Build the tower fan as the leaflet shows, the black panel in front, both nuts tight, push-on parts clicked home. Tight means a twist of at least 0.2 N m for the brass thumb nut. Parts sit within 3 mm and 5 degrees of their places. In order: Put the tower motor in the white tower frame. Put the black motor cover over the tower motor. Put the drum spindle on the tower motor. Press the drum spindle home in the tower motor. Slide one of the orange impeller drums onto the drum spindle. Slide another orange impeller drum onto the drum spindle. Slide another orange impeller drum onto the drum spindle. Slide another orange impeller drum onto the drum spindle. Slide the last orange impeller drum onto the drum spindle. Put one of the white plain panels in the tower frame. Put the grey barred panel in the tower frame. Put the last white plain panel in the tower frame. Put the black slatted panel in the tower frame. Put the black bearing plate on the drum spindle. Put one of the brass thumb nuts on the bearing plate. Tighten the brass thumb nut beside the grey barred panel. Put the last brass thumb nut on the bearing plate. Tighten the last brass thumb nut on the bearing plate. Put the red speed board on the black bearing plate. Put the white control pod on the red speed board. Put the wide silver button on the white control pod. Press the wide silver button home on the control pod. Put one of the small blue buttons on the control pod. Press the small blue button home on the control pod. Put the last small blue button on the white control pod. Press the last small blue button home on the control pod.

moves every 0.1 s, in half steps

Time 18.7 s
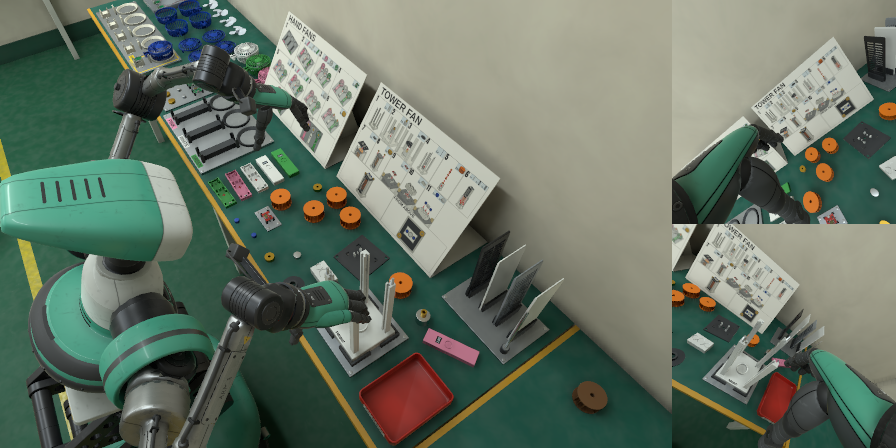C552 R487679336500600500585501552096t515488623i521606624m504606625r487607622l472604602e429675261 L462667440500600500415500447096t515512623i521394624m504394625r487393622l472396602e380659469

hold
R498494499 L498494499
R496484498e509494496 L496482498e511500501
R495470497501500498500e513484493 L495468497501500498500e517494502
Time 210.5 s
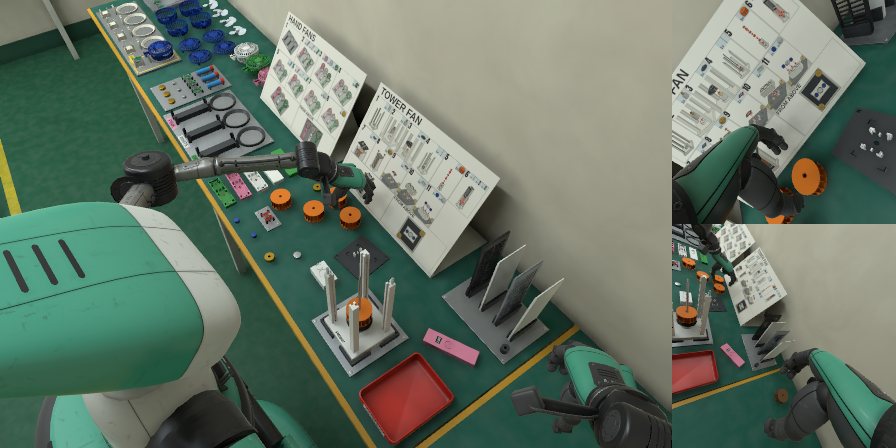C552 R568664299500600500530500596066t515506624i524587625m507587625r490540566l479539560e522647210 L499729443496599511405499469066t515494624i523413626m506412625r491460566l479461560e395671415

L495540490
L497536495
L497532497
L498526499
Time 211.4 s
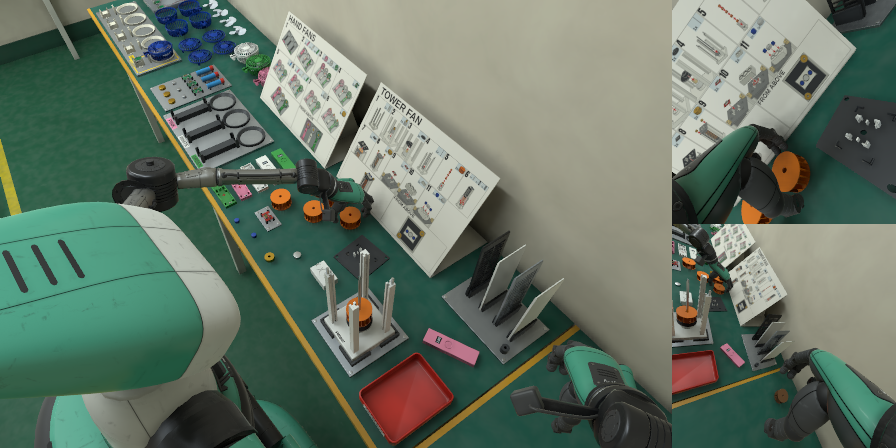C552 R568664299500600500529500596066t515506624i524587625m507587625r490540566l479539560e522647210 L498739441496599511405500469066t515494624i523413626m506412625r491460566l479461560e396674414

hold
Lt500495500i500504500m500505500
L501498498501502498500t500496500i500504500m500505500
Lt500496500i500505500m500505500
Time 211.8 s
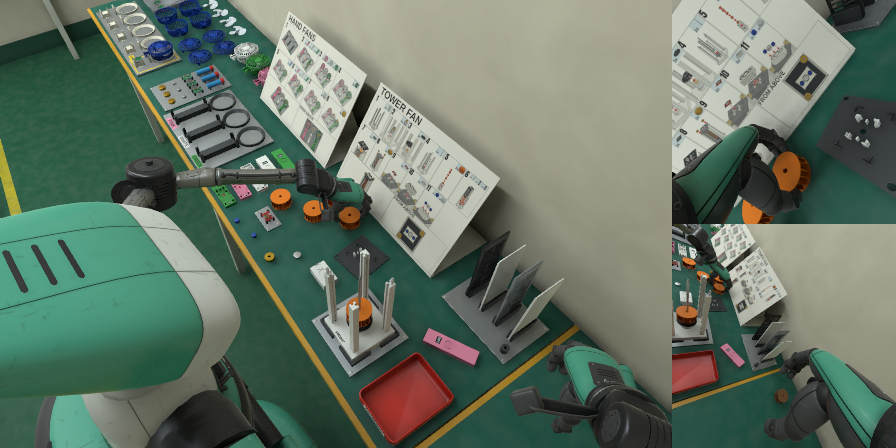C552 R568664299500600500529500596066t515506624i524587625m507587625r490540566l479539560e522647210 L498739441497599511405500470053t515487624i523419626m506419626r491460566l479461560e395674414

L500500500500500500500t500496500i500505500m500505500
Lt500501500i500505500m500500499
Lt500498500i500501500m500502499
Lt500491499i500502499m500504499r500500498l500500498
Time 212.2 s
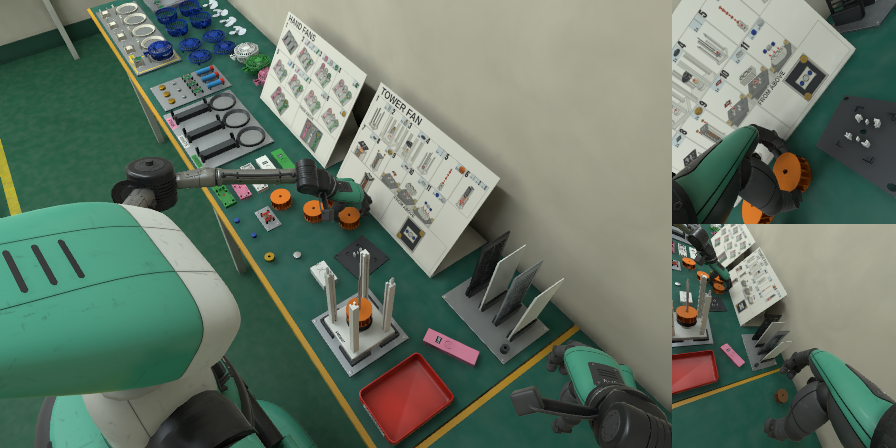C552 R568664299500600500529500596066t515506624i524587625m507587625r490540566l479539560e522647210 L498739441496599511405500469051t515487624i523422626m506421625r491460566l479461560e395674414

Lt501485498i500504499m500507499r500500497
Lt501485498i500506499m500507499l501500497
Lt501485498i499508499m500509498r500500497
Ll501499498
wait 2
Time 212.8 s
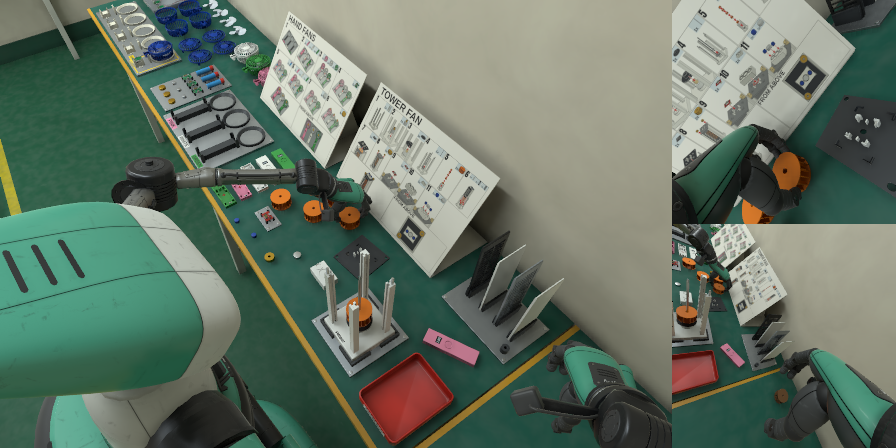C552 R568664299500600500529500596066t515506624i524587625m507587625r490540566l479539560e522647210 L498739441496599511405500470049t516485624i523422625m506421625r491460562l479460556e395674414

hold
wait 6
L498480499
L498460499
L500442500
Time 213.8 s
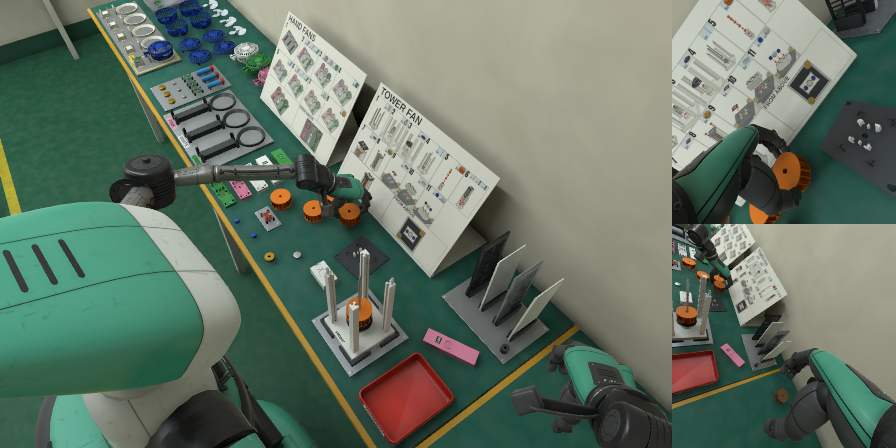C552 R568664299500600500529500596066t515506624i524587625m507587625r490540566l479539560e522647210 L498734441497599511405500469049t516485624i523422625m506421625r491460562l479460556e394673414

L498432499
L500420484
L502416467500498500500
L502414452500496500500e496470507
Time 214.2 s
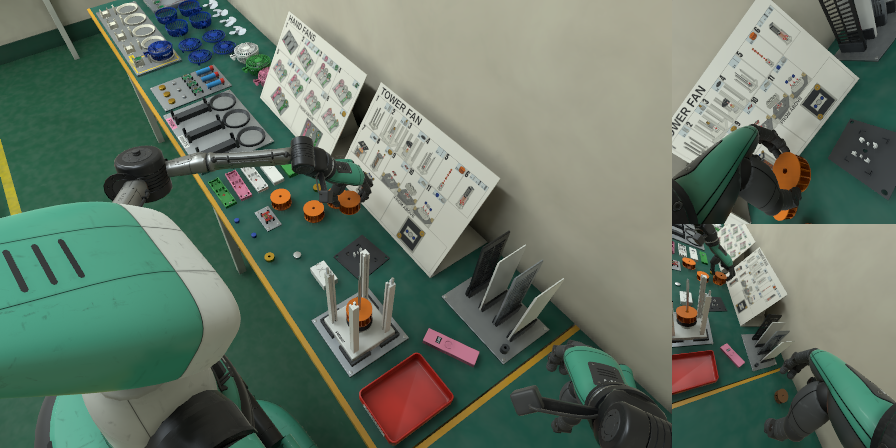C552 R568664299500600500529500596066t515506624i524587625m507587625r490540566l479539560e522647210 L498717436497599512405501468049t516485624i523422625m506421625r491460562l479460556e392668416

L502418439499496502500
L501420430499496502500
L503422429500496500500
L503422429500496500500
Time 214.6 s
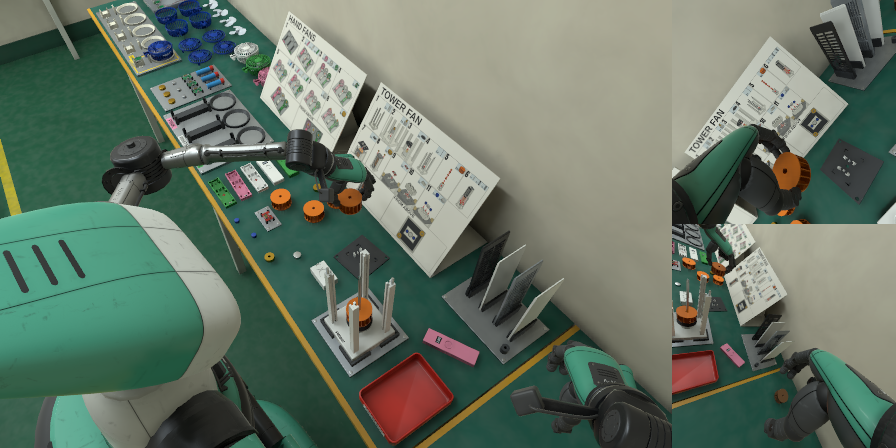C552 R568664299500600500529500596066t515506624i524587625m507587625r490540566l479539560e522647210 L499700422497599512406501465049t516485624i523422625m506421625r491460562l479460556e393663417

L503422429499494502500
L504420430
L504422430499496502500e537470503
L503422429499496502500
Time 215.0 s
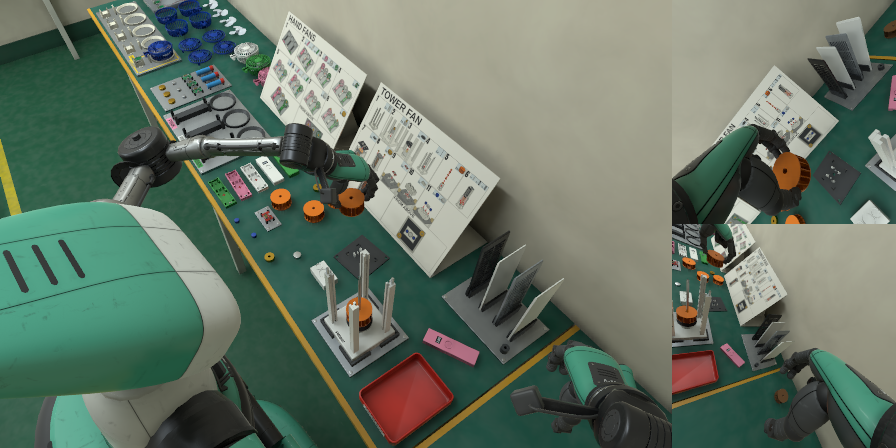C552 R568664299500600500529500596066t515506624i524587625m507587625r490540566l479539560e522647210 L499683407496599511407500462049t516485624i523422625m506421625r491460562l479460556e399658417

L503420429499496502500
L503420429500496500500
L503424429500494500500
L504430424
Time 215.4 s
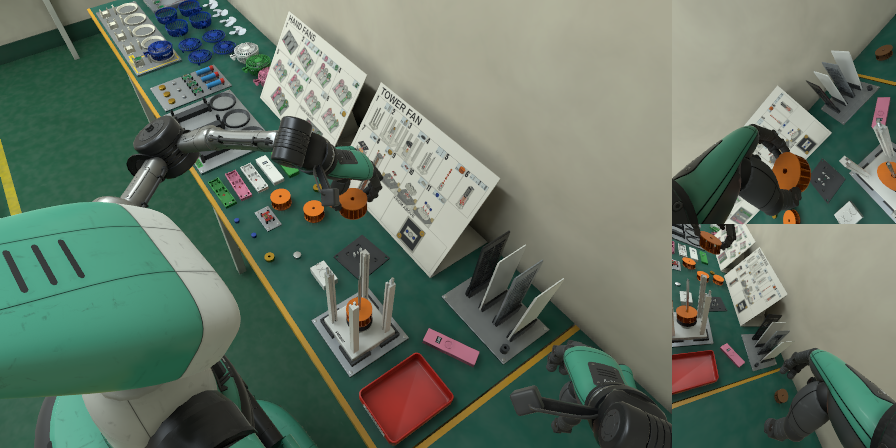C552 R568664299500600500529500596066t515506624i524587625m507587625r490540566l479539560e522647210 L500666392496599511409501458049t516485624i523422625m506421625r491460562l479460556e410651417

L503442419499496502500
L503476410499494502500e557470483
L504514406500494500500e550472482
L503544413500494500500e541480482
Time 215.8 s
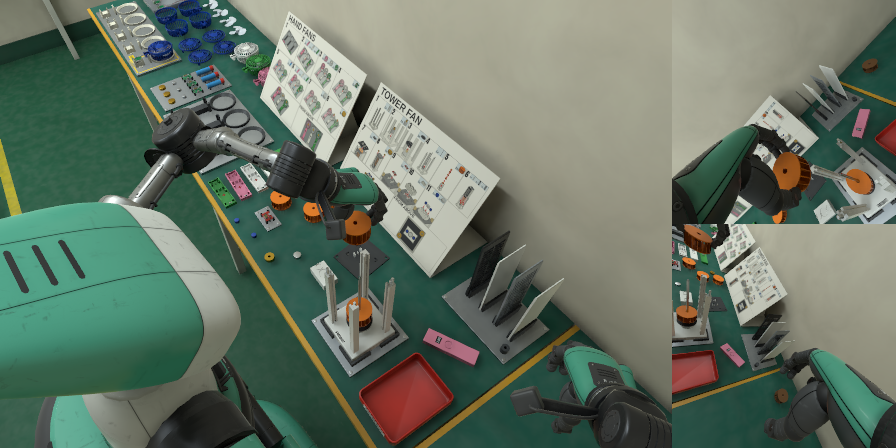C552 R568664299500600500529500596066t515506624i524587625m507587625r490540566l479539560e522647210 L501664372495599511411501455049t516485624i523422625m506421625r491460562l479460556e422644413

L503560426e538500483
L503558447500498500500e528512489
L500550469
L500528487
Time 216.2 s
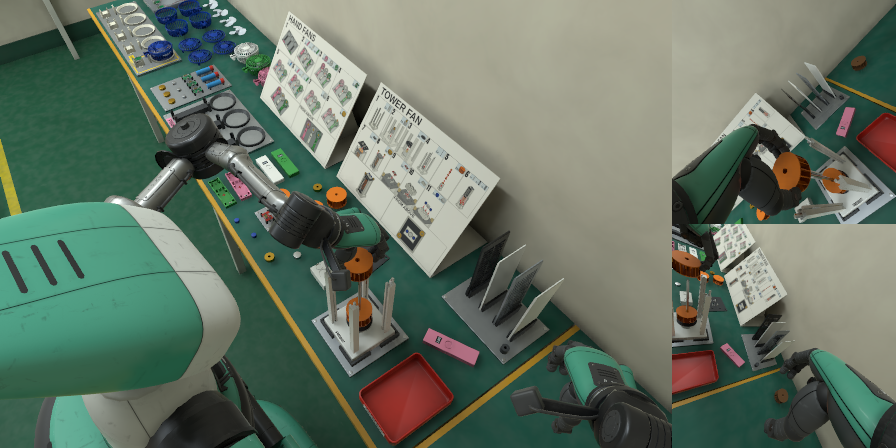C552 R568664299500600500529500596066t515506624i524587625m507587625r490540566l479539560e522647210 L501675362495599511412500453049t516485624i523422625m506421625r491460562l479460556e429646410

hold
L500500500
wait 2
L503512500
L507524501
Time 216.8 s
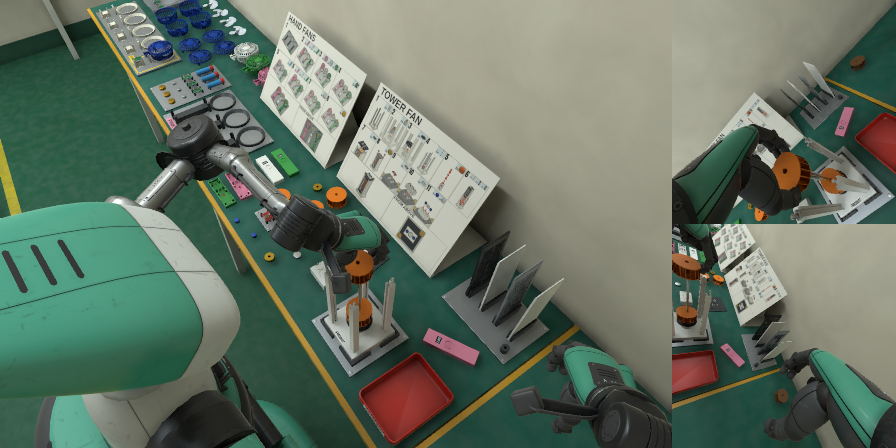C552 R568664299500600500529500596066t515506624i524587625m507587625r490540566l479539560e522647210 L501677362495599511411500453049t516485624i523422625m506421625r491460562l479460556e429647410

L504520501
hold
hold
hold
hold
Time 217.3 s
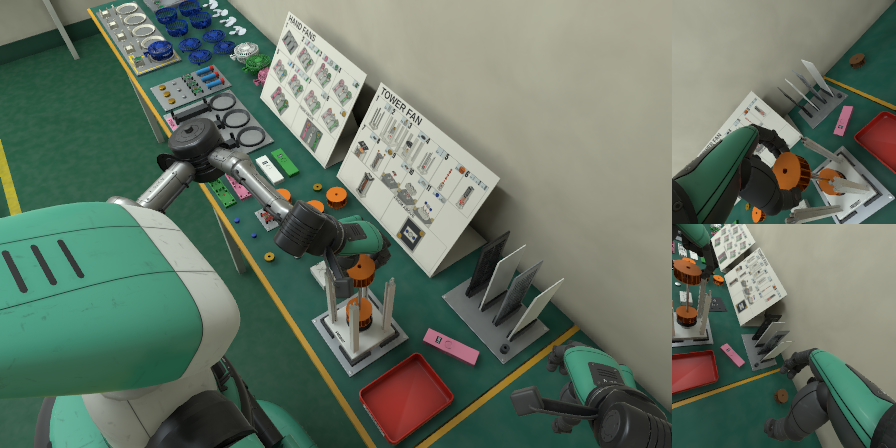C552 R568664299500600500529500596066t515506624i524587625m507587625r490540566l479539560e522647210 L502679362495599511411500454049t516485624i523422625m506421625r491460562l479460556e429648410

L500500500
L501504498500498500500
L501508498
L501510498
L500512500
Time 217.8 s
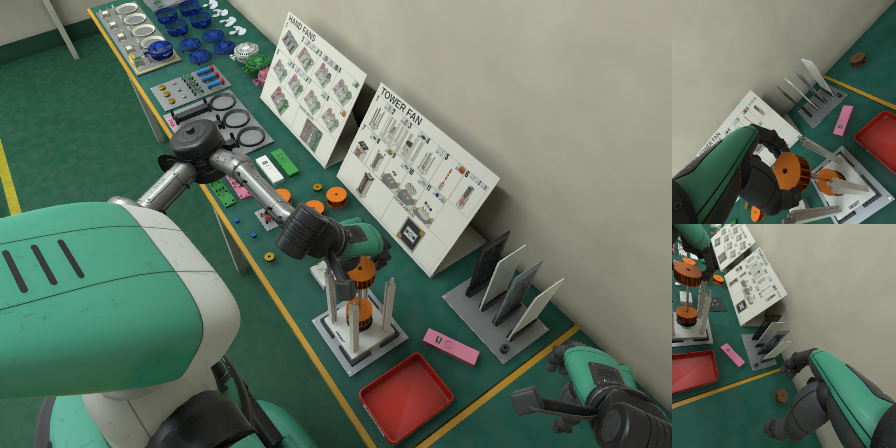C552 R568664299500600500529500596066t515506624i524587625m507587625r490540566l479539560e522647210 L502681362494599511412500453049t516485624i523422625m506421625r491460562l479460556e429649410

L498512499
L500508500
hold
L500500500
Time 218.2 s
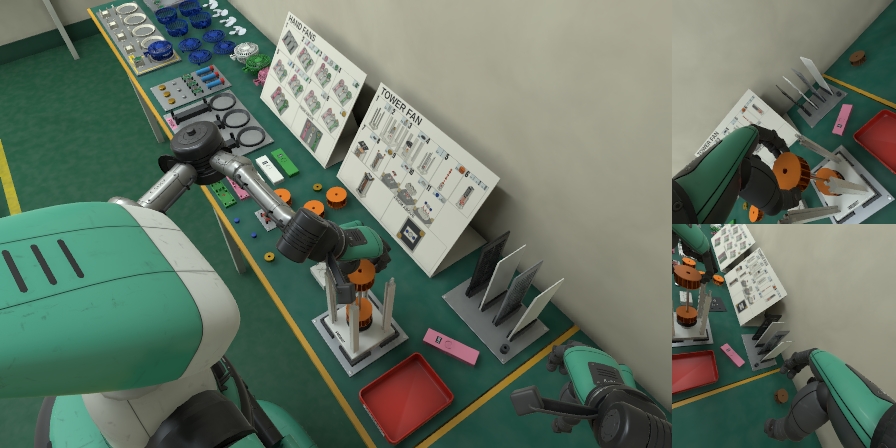C552 R568664299500600500529500596066t515506624i524587625m507587625r490540566l479539560e522647210 L502683362495599511412500453049t516485624i523423625m506422625r491460562l479460556e429650410

hold
hold
L500526500
L500552500
L500566500
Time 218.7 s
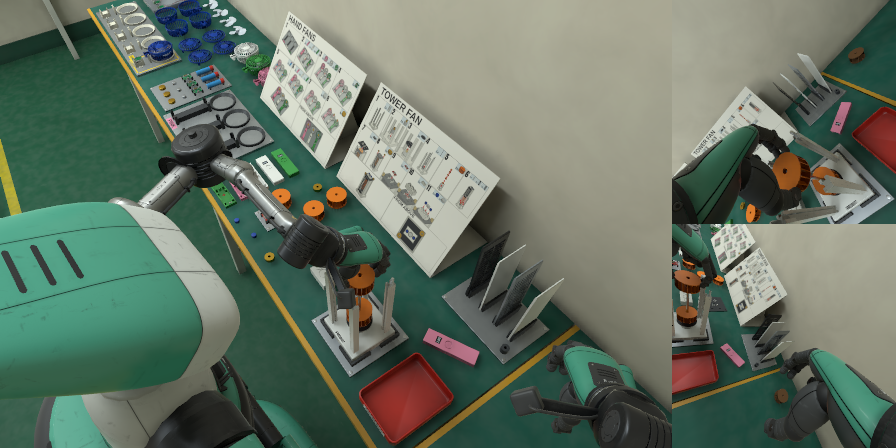C552 R568664299500600500529500596066t515506624i524587625m507587625r490540566l479539560e522647210 L502688362494599511412500453048t516485624i523423625m506422625r491460562l479460556e429652410

L500566500
L500566500e492526504
L500564500e492522504
L500556500
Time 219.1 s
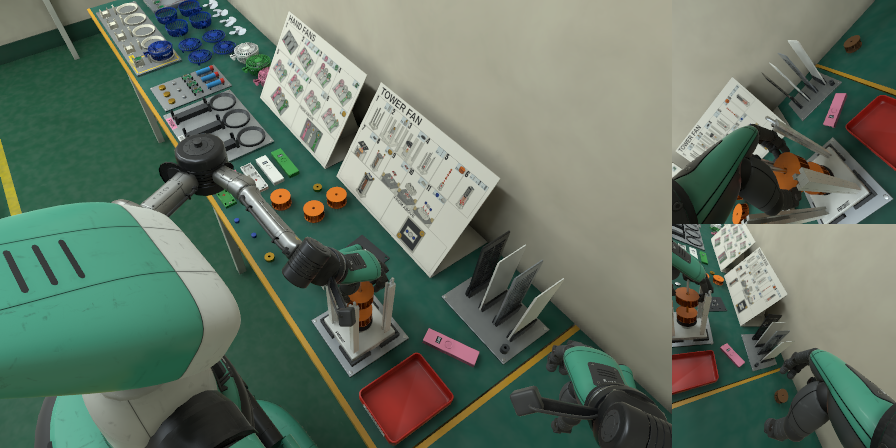C552 R568664299500600500530500596066t515506624i524587625m507587625r490540566l479539560e522647210 L502703362494599510412500453048t516486624i523423625m506422625r491460562l479460556e427658411

L502544501500502497500
L500524500
L500506500500500500500
L500500500
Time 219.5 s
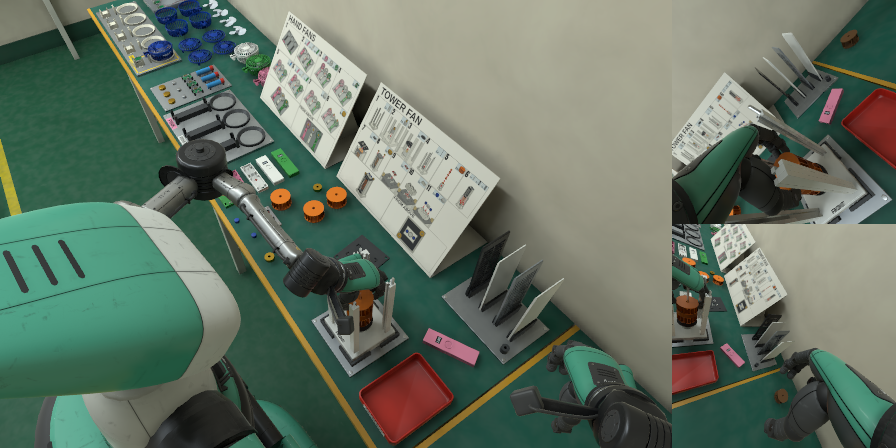C552 R568663299500600500529500596066t515506624i524587625m507587625r490540566l479539560e522647210 L502709362495599510411501454048t516486624i523423625m506422625r491460562l479460556e426661411

hold
Lt501489499i499505500m500506499
L500498500t500496500i500502500m500502500
Lt500501500i500499500m500499500
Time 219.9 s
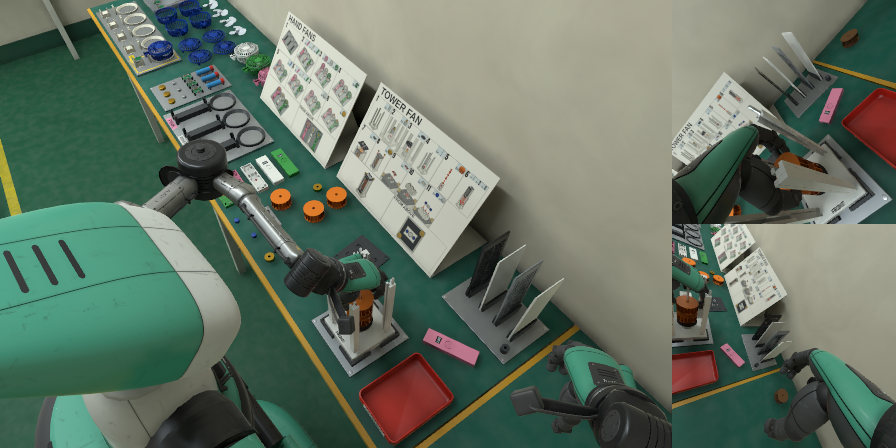C552 R568664299500600500529500596066t515506624i524587625m507587625r490540566l479539560e522647210 L502709362495599510412500453050t516487624i523422625m506421625r491460562l479460556e426661411

L500496500t500501500i500499500m500499500
L499494502t500501500i500498500m500498500
L499490502t500502500i500497500m500498500
L500480500t500505500i500494500m500495500r500500501l500500501
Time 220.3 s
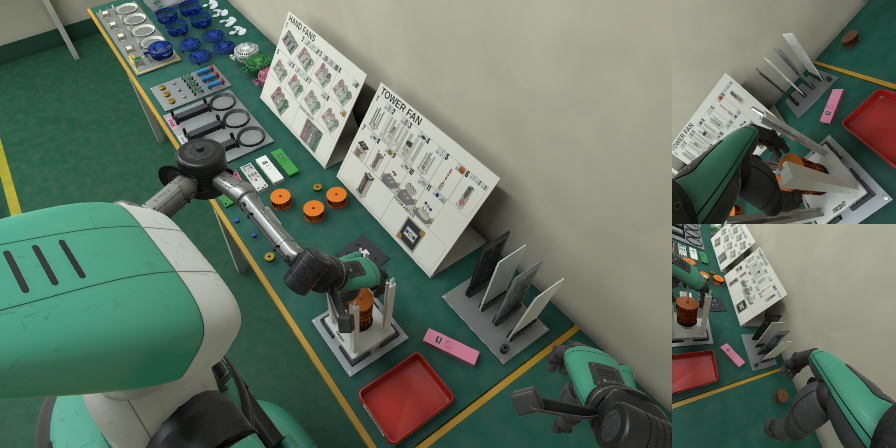C552 R568664299500600500529500596066t515506624i524587625m507587625r490540566l479539560e522647210 L502707362495599510412500453055t516489624i523419625m506419625r491460562l479460556e426661411

L500458500t500506500i500493500m500494500r500500502l500500502
L500434500t499504500m500495500
L498416499r500500502l500500502e507458501
L497406500r499500502
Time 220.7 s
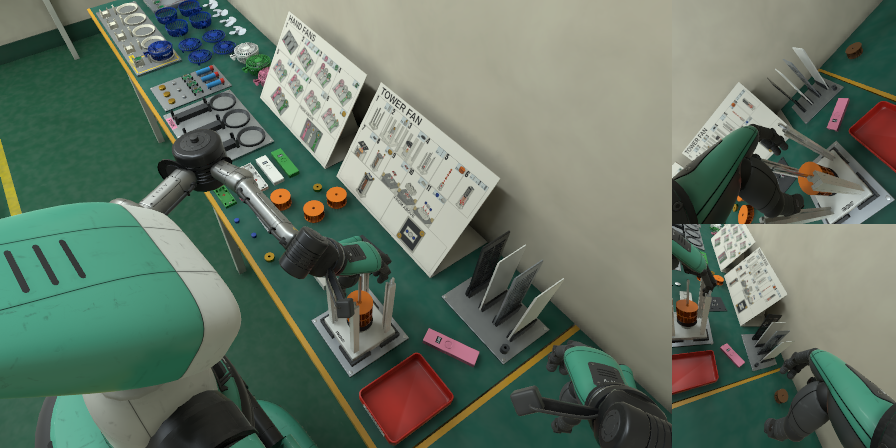C552 R568664299500600500529500596066t515506624i524587625m507587625r490540566l479539560e522647210 L502692362495599511412501453066t515494624i524413625m506413625r491460564l479460558e427655411

L495406509499502502500l500501501
L491412526499506502500r500500501l500501501
L482434558500512500500r500500501
L473462584500516500500
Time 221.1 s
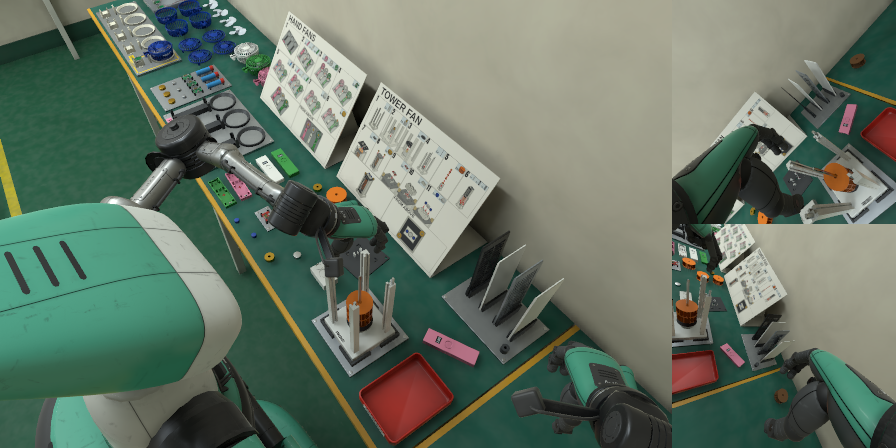C552 R568664299500600500529500596066t515506624i524587625m507587625r490540566l479539560e522647210 L499676371496599511409500459066t515494624i524413625m506413625r490460566l479461559e422648413

L468486599500520500500e394504528
L467502601500522500500
L469524595502520501500
L472546589502520501500
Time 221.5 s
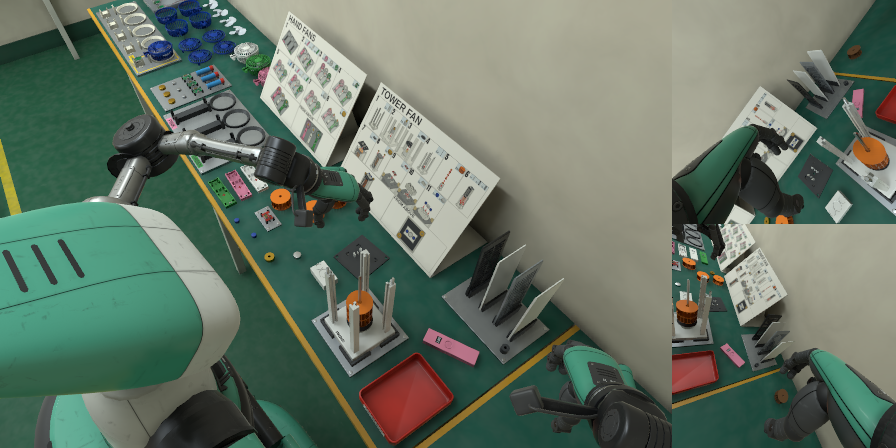C552 R568664299500600500529500596066t515506624i524587625m507587625r490540566l479539560e522647210 L493678392497599511404500474066t515494624i524413625m506413625r490460566l479461559e400651418

L474558586500520500500
L474560583500518500500
L474562583500518500500
L474562583500520500500
